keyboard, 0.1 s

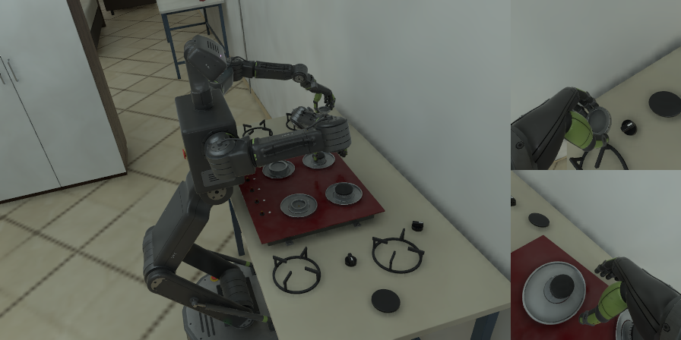R 180 878 1354, 0 100 0, 95 0 31, 86, tips 15 -4 124, 21 97 126, 4 97 125, -13 98 122, -28 98 106. L 220 887 1763, 0 100 1, -94 0 -33, 53, tips 15 -13 125, 21 -81 125, 4 -81 125, -13 -74 122, -27 -76 109. Base. Camera 983, -6 56 83, 99 11 0

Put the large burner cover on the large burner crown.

L> x15 B -14 4 -1.8
